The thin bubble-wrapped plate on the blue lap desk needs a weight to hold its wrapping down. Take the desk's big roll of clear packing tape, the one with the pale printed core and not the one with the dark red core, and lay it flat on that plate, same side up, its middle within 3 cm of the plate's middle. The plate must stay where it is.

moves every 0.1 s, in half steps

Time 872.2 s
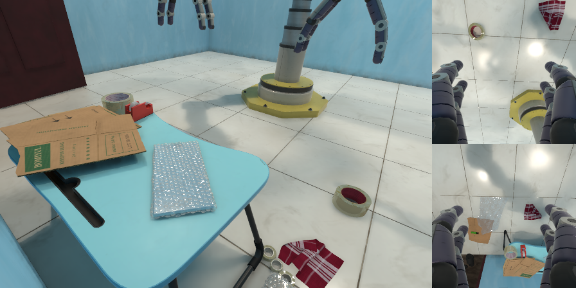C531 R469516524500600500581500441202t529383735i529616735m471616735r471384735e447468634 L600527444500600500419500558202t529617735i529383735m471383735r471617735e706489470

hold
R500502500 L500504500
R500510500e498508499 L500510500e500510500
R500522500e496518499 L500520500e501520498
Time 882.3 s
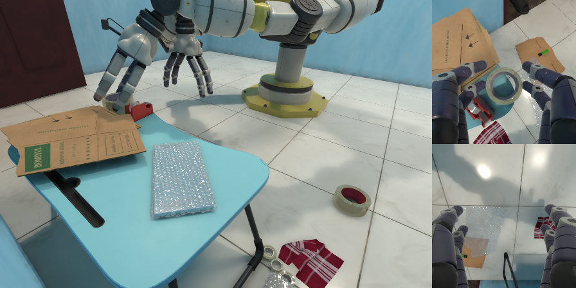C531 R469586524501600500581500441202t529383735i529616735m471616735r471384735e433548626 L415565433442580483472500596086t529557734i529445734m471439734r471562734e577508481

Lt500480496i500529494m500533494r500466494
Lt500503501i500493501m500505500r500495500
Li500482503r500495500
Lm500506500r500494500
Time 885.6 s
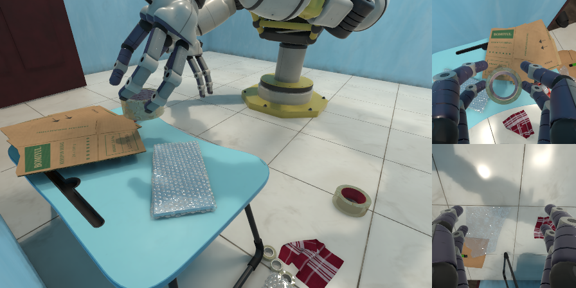C531 R469586524501600500581500441202t529383735i529616735m471616735r471384735e434548626 L454543380448580469448499585080t529553735i529447735m471440735r471560735e603501453

L561504419500488500500m500537492r500462492
L560502418500488500500m500538491r500461491
L560502418498486499500m500539491r500460491e524488482
L561506421498486499500m500540491r500459491
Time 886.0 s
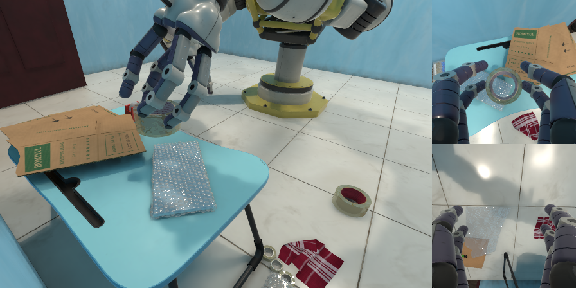C531 R469586524501600500581500441202t529383735i529616735m471616735r471384735e433548626 L468544362451580465440499580080t529553735i529447735m471440735r471560735e609501449

L557514425498488499500m500541490r500458490
L549532435498492499500m500542490r500457490
L534546451498496499500m500544489r500456489
L520550471498496499500r500454489
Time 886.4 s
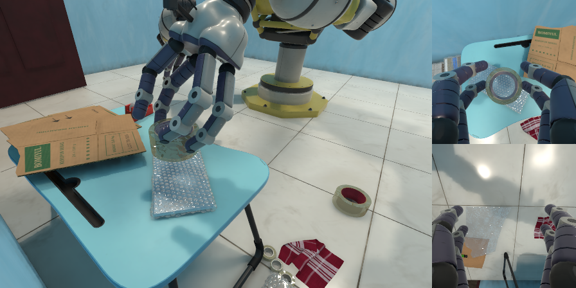C531 R469586524500600500581500441202t530383735i529616735m471616735r471384735e434548626 L478549349453580462436499577080t529553735i529447735m471440735r471560735e612502447

L509544488m500546488r500453488
L503532499m500547488r500452488
L500522500m500548487r500451487
L498510499m500549487r500450487
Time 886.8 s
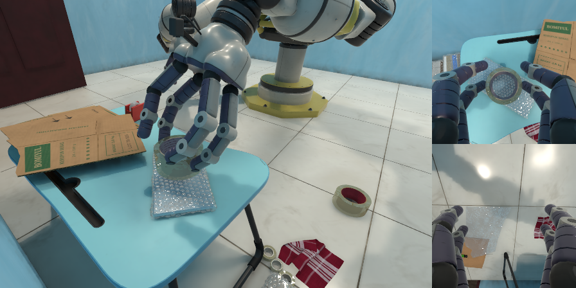C531 R469586524500600500581500441202t529383735i529616735m471616735r471384735e433548626 L480558346454580461435499576081t529553735i529447735m471440735r471560735e613506447

Lm500550486r500449486
Lm500551486r500448486
Lm500551485r500447485
Lm500552485r500446485
L499504502m500553485
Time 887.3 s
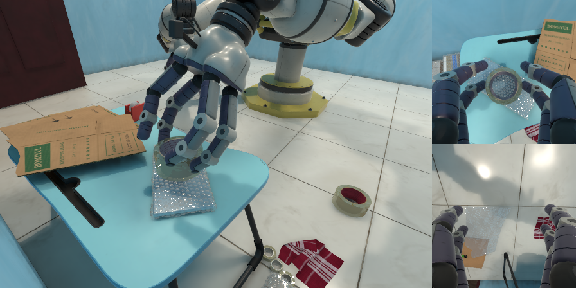C531 R469586524501600500581500441202t530383735i529616735m471616735r471384735e434548626 L480559346454580461435500576081t529553735i529447735m471440735r471560735e613506448

L499508502m500554485
L500512500
L500512500
L500510500
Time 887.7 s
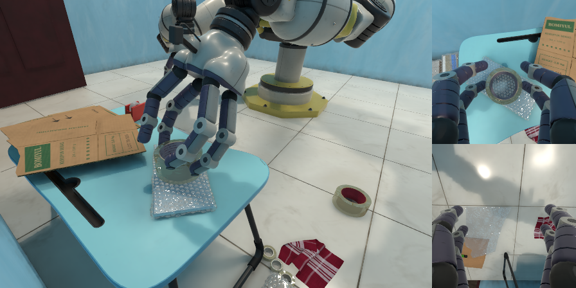C531 R469586524501600500581500441202t530383735i529616735m471616735r471384735e434548626 L480561346454580461435500576081t529553735i529447735m471441735r471560735e613507448

L502510501
L500500500
hold
hold
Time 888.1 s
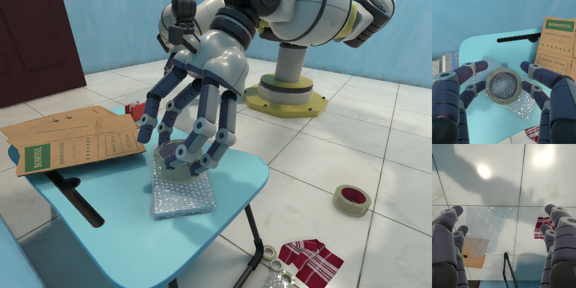C531 R469586524501600500581500441202t530383735i529616735m471616735r471384735e434548626 L479561346454580461435500576081t529553735i529447735m471441735r471560735e613507448

hold
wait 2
Lt500503500i500497500m500552486r500448486
Lt500514500i500486500m500541489r500459489
Lm500540490r500460490
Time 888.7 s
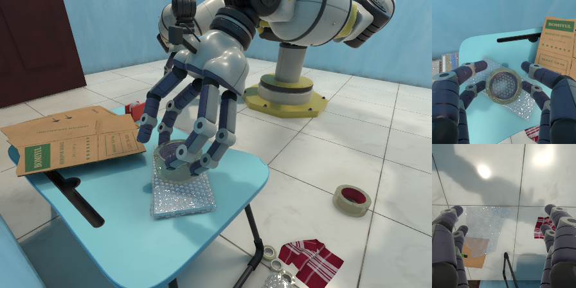C531 R469586524501600500581500441202t530383735i529616735m471616735r471384735e433548626 L479561346454580461435500576090t529558735i529443735m471440735r471560735e613507448

Lm500538490r500461490
L502500501t500503500m500537491r500463491
Lm500536491r500464491
Lm500534492r500466492
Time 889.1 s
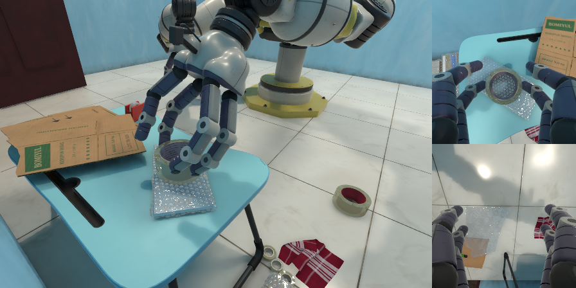C531 R469586524501600500581500441202t530383735i529616735m471616735r471384735e433548626 L480561346454580461435500576108t529567735i529433735m471440735r471560734e613507448

Lm500533492r500467492
Lm500532493r500468493
Lm500530493r500470493
Lm500529494r500471494
Lm500528494r500473494
Lm500527495r500474495
Lm500525495r500475495
Lm500524495r500477495
Lm500522496r500478496
Lm500521496r500479496
L500500500m500520497r500480497
Lm500519497r500482498
Lm500517497r500483498
Lm500516498r500484499
Lm500515498r500486499
Lm500513499r500487499
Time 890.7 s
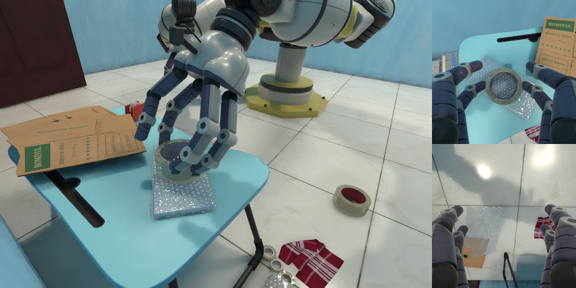C531 R469586524501600500581500441202t529383735i529616735m471616735r471384735e434548626 L480561346454580461435500576108t529567735i529433735m471439734r471561734e613507448

Lm500512499r500488499
Lm500511499r500489499
Lm500509499r500490499
Lm500508499r500491499
Lm500507500r500493500
Lm500506500r500494500
Lm500505500r500495500
Lm500504500r500496500
Lm500502500r500497500
Lm500501500r500498500
Lm500501500r500499500
Lm500499500r500500499
Lm500498500r500501500
Lt500499500r500501500
L500488500t500511500i500488500m500485500r500515500
L500470500t500513500i500486500m500483500r500517500
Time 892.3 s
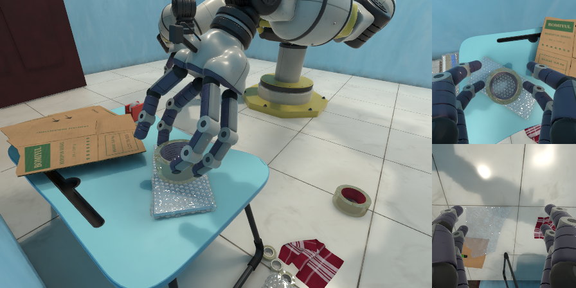C531 R469586524501600500581500441202t530383735i529616735m471616735r471384735e434548626 L480560346454580461435500576120t529573735i529427735m471429735r471570735e613507448

L502444501
L503426503
R500500500 L514416514
L529414530e547482473
